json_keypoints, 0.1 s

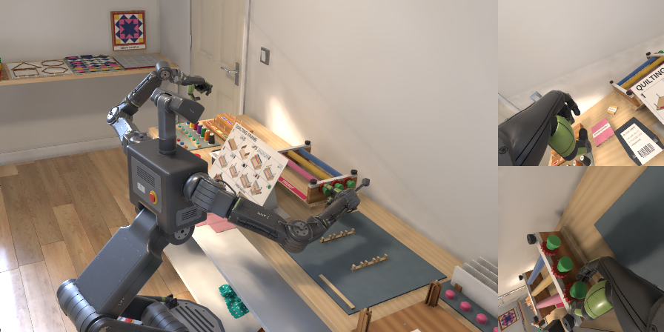R 617 -267 890, 20 98 0, 52 -11 -85, 40, tips 15 19 124, 24 74 126, 6 74 125, -10 41 63, -21 39 59. L 441 359 1136, 40 -12 -91, -88 24 -42, 16, tips 17 -26 107, 17 -69 108, 6 -44 74, -10 -40 66, -22 -39 60. Base. Camera -837 -1359 1857, 61 66 -44, 75 -66 6
{"right": {"points": [592.4, -384.2, 890.1, 601.0, -263.5, 915.7, 632.1, -269.9, 864.7], "thumb": [15.1, 19.1, 124.3], "index": [23.9, 74.2, 125.5], "middle": [6.1, 74.2, 125.0], "ring": [-9.7, 41.0, 63.1], "little": [-21.2, 39.0, 58.6]}, "left": {"points": [393.1, 372.6, 1244.9, 425.4, 363.0, 1128.3, 456.6, 354.4, 1143.1], "thumb": [16.8, -25.8, 106.6], "index": [16.9, -68.9, 108.1], "middle": [6.4, -43.8, 73.8], "ring": [-9.9, -40.4, 66.0], "little": [-21.6, -39.1, 59.9]}, "base": [0.0, 0.0, 0.000]}

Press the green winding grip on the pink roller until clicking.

{"right": {"points": [592.4, -384.4, 890.1, 600.9, -263.7, 915.8, 632.2, -270.1, 864.4], "thumb": [15.2, 19.1, 124.3], "index": [23.8, 74.3, 125.5], "middle": [6.1, 74.3, 125.1], "ring": [-9.7, 40.8, 65.8], "little": [-20.8, 39.1, 58.7]}, "left": {"points": [392.9, 372.4, 1244.9, 425.4, 362.8, 1128.4, 456.6, 354.2, 1143.3], "thumb": [16.7, -25.8, 106.6], "index": [17.0, -68.6, 108.2], "middle": [6.5, -43.9, 73.9], "ring": [-10.0, -39.7, 65.7], "little": [-20.6, -39.1, 59.4]}, "base": [-0.2, -0.1, 0.000]}
